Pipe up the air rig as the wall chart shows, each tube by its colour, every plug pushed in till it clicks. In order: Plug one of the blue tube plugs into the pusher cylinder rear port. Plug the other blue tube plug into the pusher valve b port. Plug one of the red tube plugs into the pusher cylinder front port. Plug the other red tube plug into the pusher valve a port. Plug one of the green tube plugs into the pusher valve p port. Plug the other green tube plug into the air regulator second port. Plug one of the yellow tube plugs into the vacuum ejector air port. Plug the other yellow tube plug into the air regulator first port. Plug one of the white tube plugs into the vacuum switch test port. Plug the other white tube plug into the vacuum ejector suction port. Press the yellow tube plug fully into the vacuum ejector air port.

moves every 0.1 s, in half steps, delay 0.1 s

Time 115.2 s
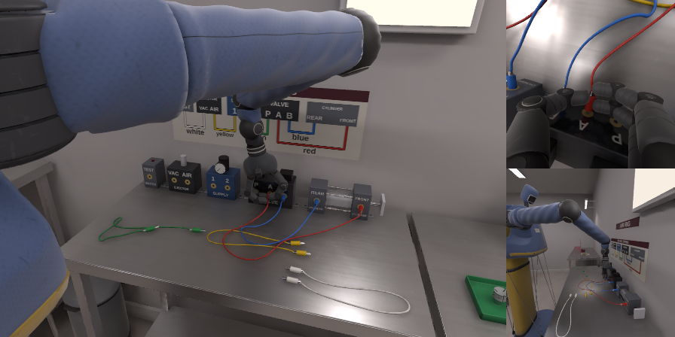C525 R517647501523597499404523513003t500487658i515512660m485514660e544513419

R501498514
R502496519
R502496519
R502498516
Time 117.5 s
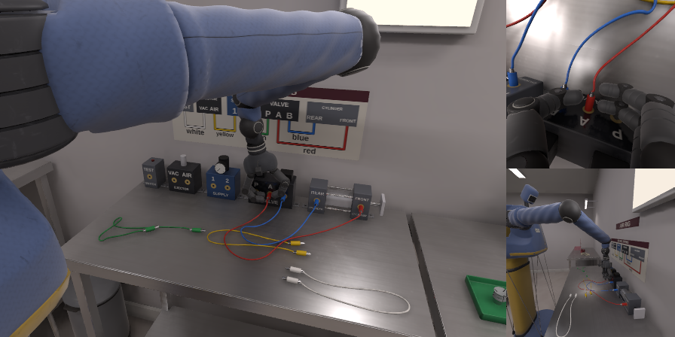C525 R517646502523597499404523513023t500477658i515522660m485522660e544512419

R474440469506504501500e519464478
R463438460511510502500e528458467
R455446456522516503500e537468455
R452458456535522506500e549484439
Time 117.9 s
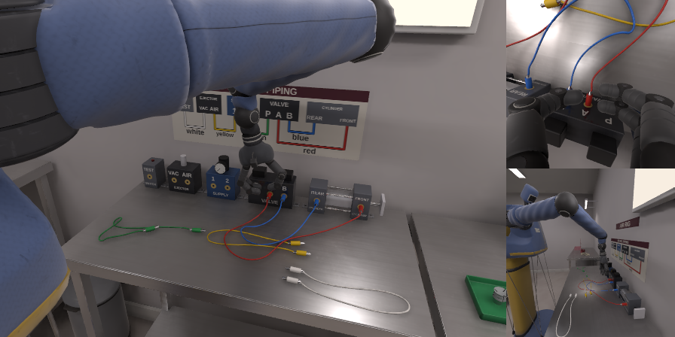C525 R512634496523597503404522518022t500477658i515522660m485522660e548504414

R450466460544524509500
R451474461548524511500
R449480465548524514500
R445488466548526517500
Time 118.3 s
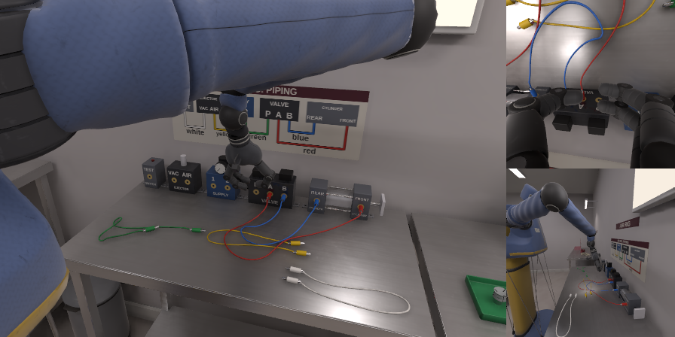C525 R502626488520593529408508539022t500477658i515522660m485522660e559503400

R440492470543528521500e533540453
R436496471538530524500e519538466
R432502473528532527500
R431506474516534531500
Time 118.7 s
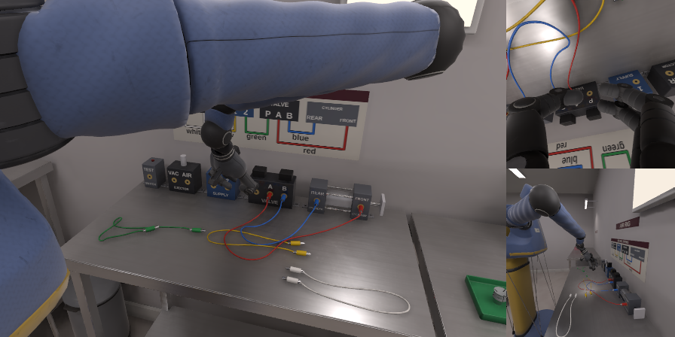C525 R489625482517583554420480556022t500477658i515522660m485522660e565510391

R430512477501534532500
R434518479486534531500
R440520483474534529500e467498552
R445524483465534526500e459482558
